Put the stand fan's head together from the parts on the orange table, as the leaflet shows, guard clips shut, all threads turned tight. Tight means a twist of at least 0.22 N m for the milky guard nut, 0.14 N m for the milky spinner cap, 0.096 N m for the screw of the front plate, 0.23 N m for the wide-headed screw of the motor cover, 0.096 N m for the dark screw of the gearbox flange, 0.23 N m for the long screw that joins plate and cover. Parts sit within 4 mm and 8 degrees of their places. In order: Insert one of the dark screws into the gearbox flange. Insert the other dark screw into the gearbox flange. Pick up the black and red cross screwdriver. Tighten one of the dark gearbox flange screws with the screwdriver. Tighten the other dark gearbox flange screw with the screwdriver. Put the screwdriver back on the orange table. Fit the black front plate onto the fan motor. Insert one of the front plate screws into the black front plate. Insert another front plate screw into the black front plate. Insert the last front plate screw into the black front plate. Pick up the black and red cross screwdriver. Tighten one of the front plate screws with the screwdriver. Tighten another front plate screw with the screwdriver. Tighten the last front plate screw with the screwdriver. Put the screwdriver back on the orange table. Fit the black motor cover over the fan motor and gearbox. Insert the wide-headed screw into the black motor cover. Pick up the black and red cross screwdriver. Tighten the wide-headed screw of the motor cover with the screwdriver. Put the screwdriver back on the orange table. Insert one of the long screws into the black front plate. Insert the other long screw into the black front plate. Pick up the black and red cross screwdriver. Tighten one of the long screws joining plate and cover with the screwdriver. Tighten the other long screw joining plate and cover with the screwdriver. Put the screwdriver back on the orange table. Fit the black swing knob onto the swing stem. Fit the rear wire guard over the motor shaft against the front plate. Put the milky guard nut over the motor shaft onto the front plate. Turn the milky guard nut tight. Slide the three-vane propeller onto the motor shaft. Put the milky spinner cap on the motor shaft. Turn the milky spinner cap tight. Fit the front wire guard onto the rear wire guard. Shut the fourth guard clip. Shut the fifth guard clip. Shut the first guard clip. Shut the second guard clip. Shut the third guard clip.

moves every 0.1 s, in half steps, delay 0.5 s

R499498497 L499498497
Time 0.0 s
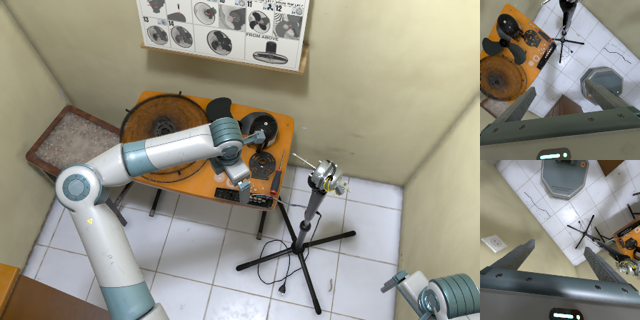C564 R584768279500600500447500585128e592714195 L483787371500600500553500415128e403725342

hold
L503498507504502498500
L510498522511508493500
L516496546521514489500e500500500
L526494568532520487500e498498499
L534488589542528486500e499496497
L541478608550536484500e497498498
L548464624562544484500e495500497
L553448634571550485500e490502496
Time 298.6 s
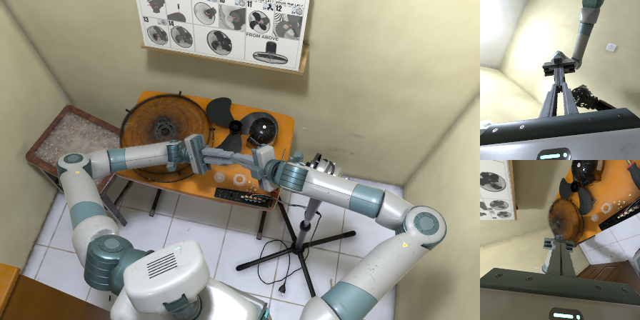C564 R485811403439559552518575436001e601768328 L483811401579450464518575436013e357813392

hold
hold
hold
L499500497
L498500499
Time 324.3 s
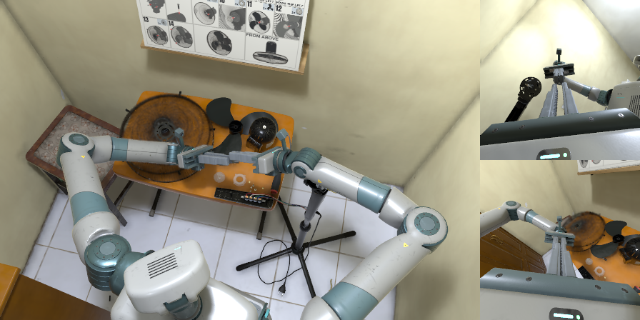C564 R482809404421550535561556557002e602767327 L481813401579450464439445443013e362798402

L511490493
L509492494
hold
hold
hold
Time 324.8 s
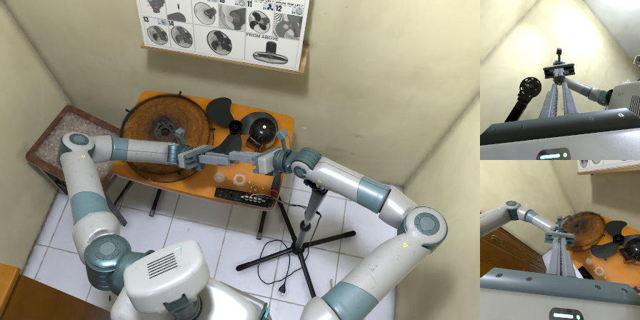C564 R482809404421550535561556557002e602767327 L482813400579450464439445443013e362798402

L499498497
L496500500
L496502500
R499500497
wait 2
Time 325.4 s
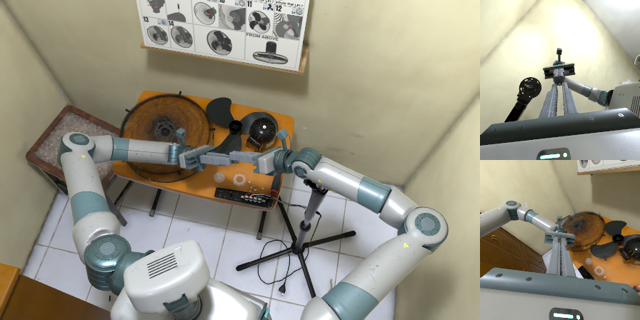C564 R482809403421550535561556557002e602767327 L483812400579450465439444443013e362798402

hold
L499498497
hold
hold
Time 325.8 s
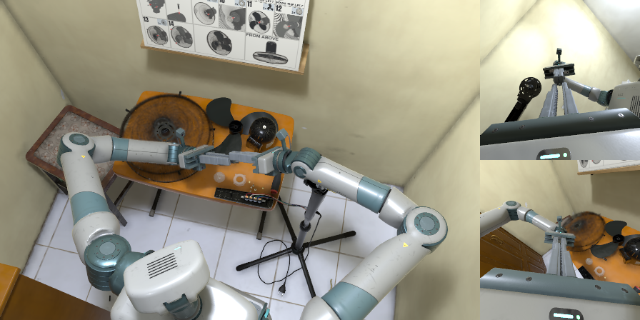C564 R482809404421550535561556557002e602767327 L482813400579450464439445443013e362798402

hold
L499498497
hold
L499500497
hold
hold
L501498498
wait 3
L502496497
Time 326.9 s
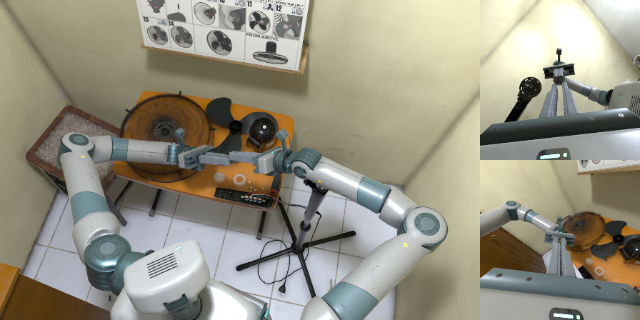C564 R482809404421550535561556557002e602767327 L482813400579450464439445443013e362798402

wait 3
L500498496500500500497
L500498496500500500497
L499498497500500500497
L501498498
L501498498500500500497
hold
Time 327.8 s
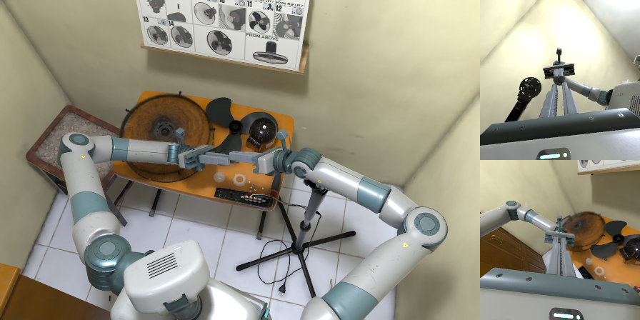C564 R482809404421550535561556557002e602767327 L482813400579450464439445443012e362798402

hold
L499498497500500500506
hold
hold
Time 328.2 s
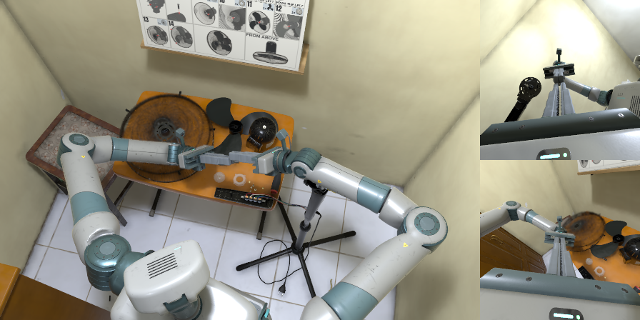C564 R482809404421550535561556557002e602767327 L482813400579450464439444443005e362798402

hold
hold
R500498496500500500512
hold
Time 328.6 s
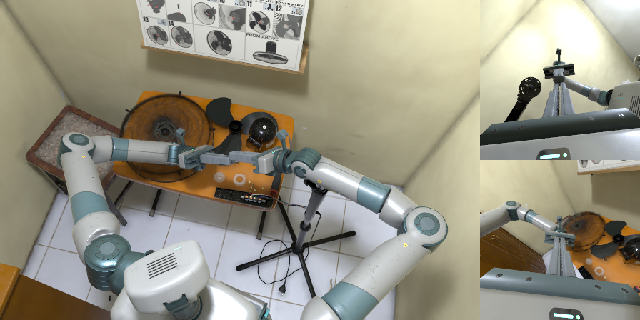C564 R482809404421550535560556557002e602767327 L482813400579450464439444443005e362798402

hold
L501498498
hold
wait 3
R521486489501500498500 L507514507512498503500
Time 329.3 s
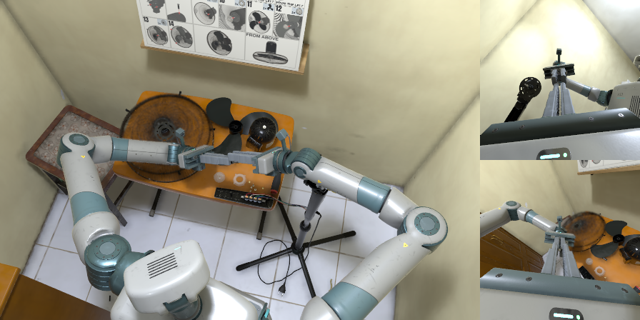C564 R482809403421550535560556557014e602767327 L482813400579450464439444443005e362798402

R547476482501498494524 L523530517525498506500
R580474477503492476500e531464458 L564544521546496510500e559490530
R605478476505486458534 L609548521563494513500e591486543
R621484479504480444500 L642548522574492513500e611480548
R628490481504476437524 L655548524581490513500e621476547
R632490481502474433500 L658548523584490510500e627476542
R633490479498474431516 L654544521582492509500
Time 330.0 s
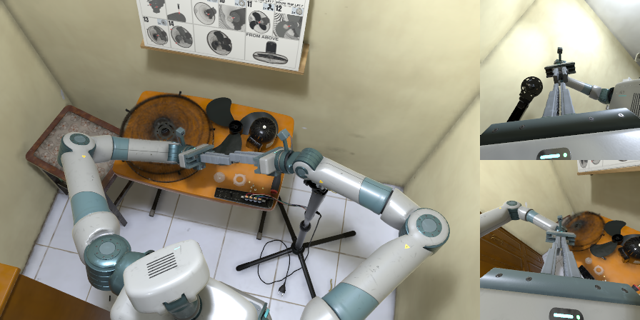C564 R486807402422551535561555557038e605766323 L483815402580454461440448439005e366798403

R636486479496472431500 L642534504564494507500
R640486476490472433508 L625520484543496506500
R641484475486472435500 L608508466524496503500
R640480472482472435500e470430510 L592502458
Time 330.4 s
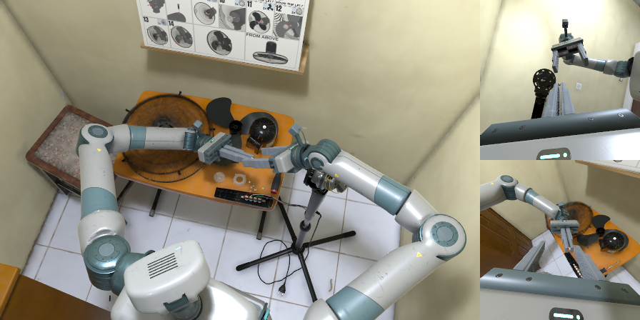C564 R504805399436571529568534565087e607753318 L504823406583476450445472421005e384795411

R640478472478472437500e464432515 L562498465
R635482473474474439500 L533498478
R609508476477480453500
R577536482483486466500
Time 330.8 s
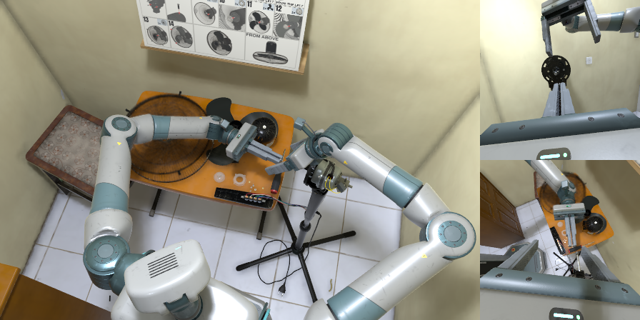C564 R528803396465592518565509576111e605741317 L529829405585497448448499415005e400792414

R544540490
R522528495495496490500
R507510497
hold
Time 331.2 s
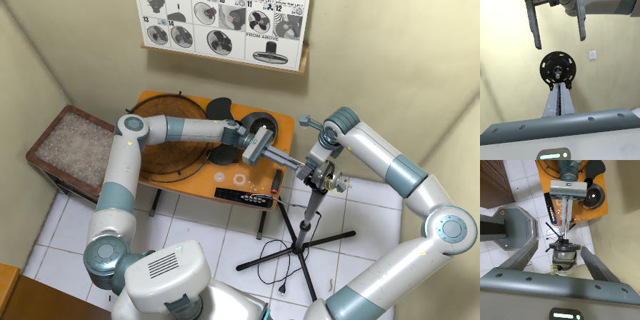C564 R547801392491599505556501583111e601732318 L536829401586498448448501414005e405794414

hold
hold
hold
hold
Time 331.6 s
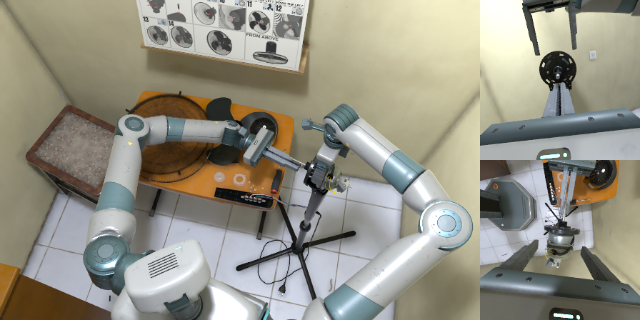C564 R555806391501600499552500586111e600733320 L537829401586498448448501414005e405794414

L498498499
R498498499
hold
L498498499
hold
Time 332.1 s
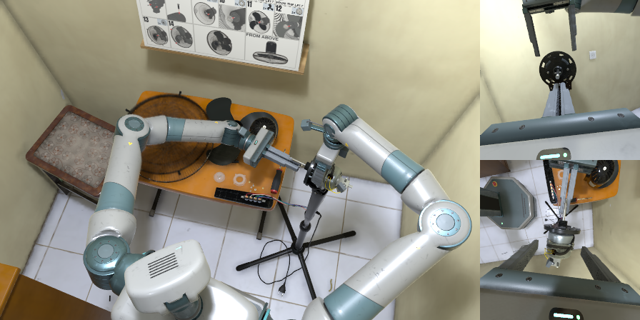C564 R555807391502600499551500586111e600733320 L536829401586498448448501414005e405794414

hold
R499518497 L506500494500498500500
R499540497 L515500488
R501558498 L521500485500496500500
R501564498500498500500 L524500484
R501564498 L523498486
R501560498 L520498487
R499544497 L514496490
hold
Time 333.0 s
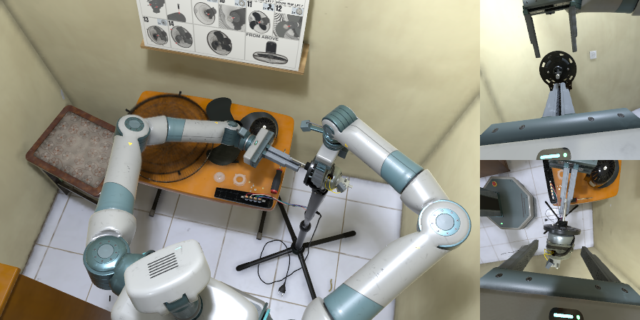C564 R555810390502600499551500586111e601736321 L538829401586498449449501414005e406794414

hold
R499500497501498498460
R499498497501498498460e495494504
R498498499500500500460
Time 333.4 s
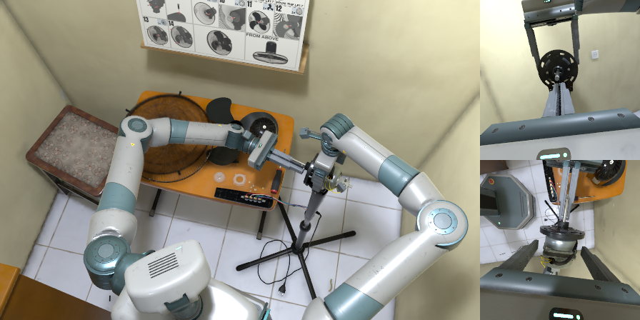C564 R555820391502600499551500586111e602741322 L541829399587498450450501413005e408795414

R498498499500500500460
R498498499500500500490
R498498499500500500490
R498498499500500500490
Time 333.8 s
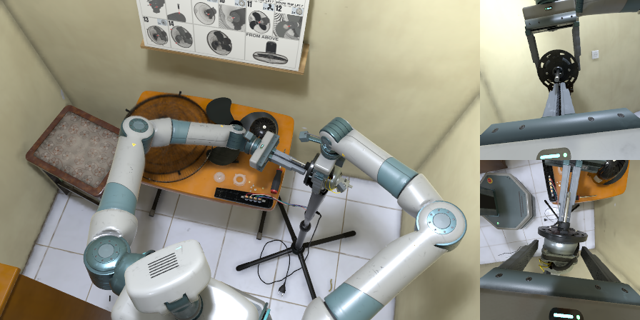C564 R555822391503600499550499587081e602742322 L542829398587498450450501413005e408795414

hold
hold
hold
L502498497
L503498495
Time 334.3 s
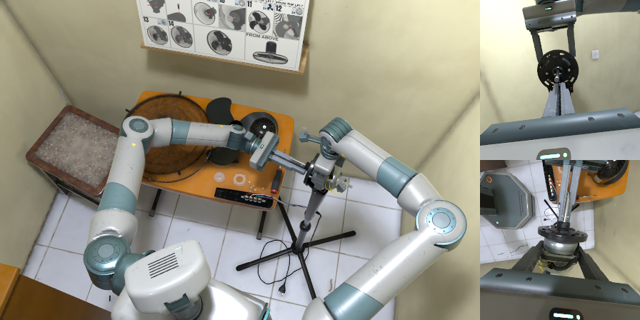C564 R555822391503600499550499586082e602741322 L542829398587498450450501413005e408795414

L503498495
hold
hold
L499498497
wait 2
L503498495
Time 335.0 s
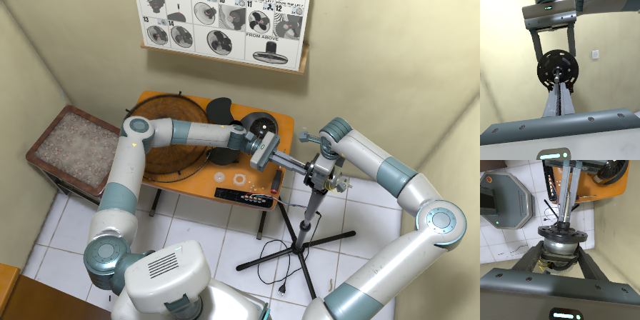C564 R555822391503600499550499586082e602741322 L543829398587498450450501413005e408796414

L509498494
L509498494
L508498495
L503498495503500507500
L502498497508500514500
L502498497512500522500
L500498496515500526500
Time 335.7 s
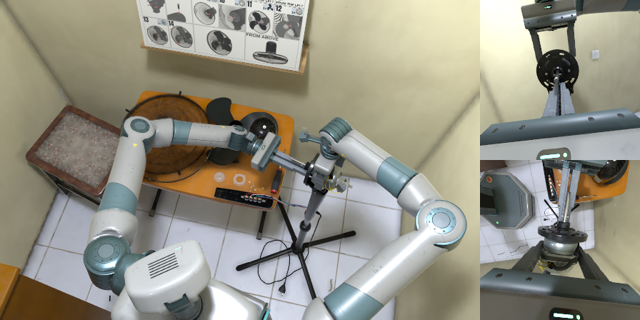C564 R555822391503600499550499586082e602741322 L544829397587498450450501413005e409796414

L502498497515500526500
L502498497512500522500
L503498495509500515500
hold
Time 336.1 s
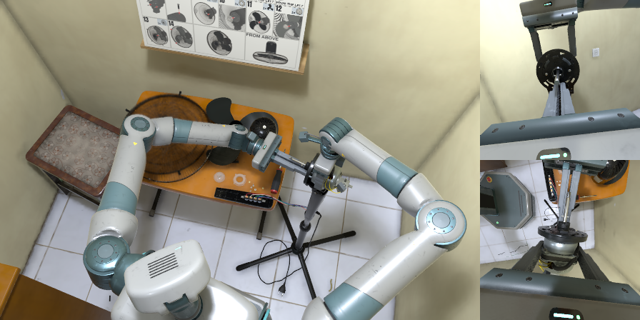C564 R555822391503600499550499586082e602741322 L544829397587506450450501413005e409791415

hold
hold
hold
L499498497
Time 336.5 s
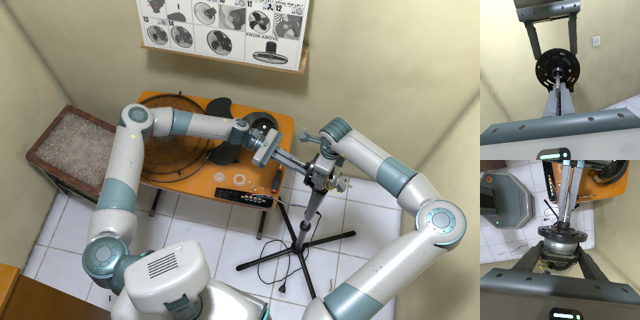C564 R555822391503600499550499586082e602741322 L544829397585518451450500413005e410780416

L494498499
L493498500
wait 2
R499498497
hold
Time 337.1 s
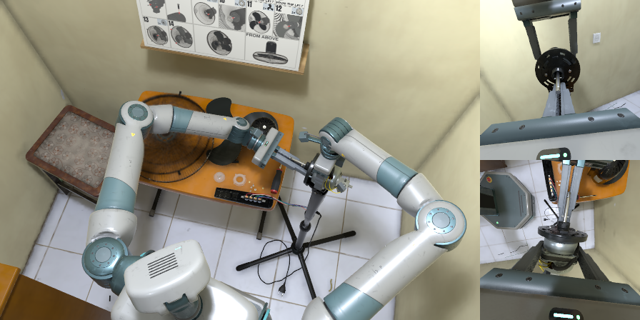C564 R555822391503600499550499586082e602741322 L544829397585520451450501413005e410779417

hold
L502496497e507494500
L503496495
L506496494
L506498494
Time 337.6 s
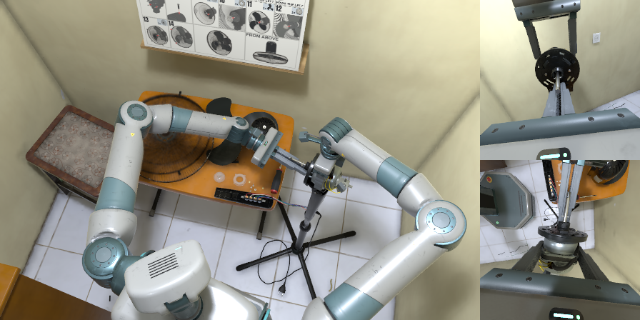C564 R555822391503600499550499586082e602741322 L543829398585520451450501413005e410779417

L503498495
hold
hold
L500498496499500497500
L500498496497500493500
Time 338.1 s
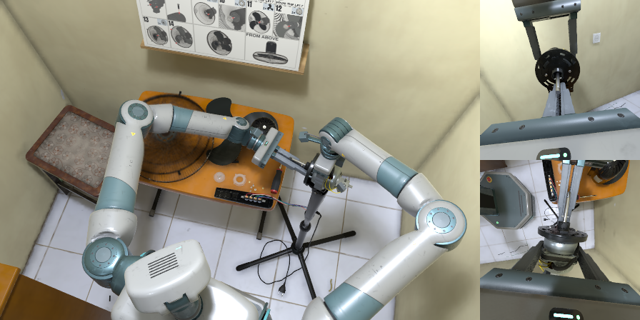C564 R555822391503600499550499586082e602741322 L544829397585520451450501413005e411778417

L501498494495500490500
L501498494495500490500
L502500497495500492500
L502498497
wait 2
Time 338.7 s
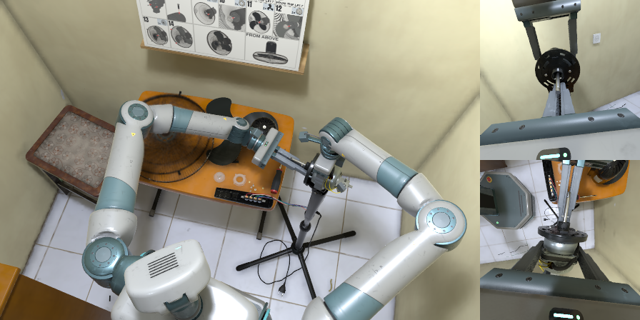C564 R555822391503600499550499586082e602741322 L544829397586518451451501413005e410780416

L499498497502500501500
L498498496501500503500
hold
L499498494
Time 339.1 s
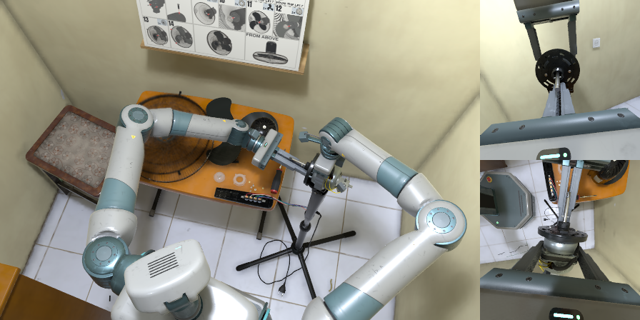C564 R555822391503600499550499586082e602741322 L544829397586514451450501413005e410783416

L500500496502500501500
hold
L501500498
L501498498
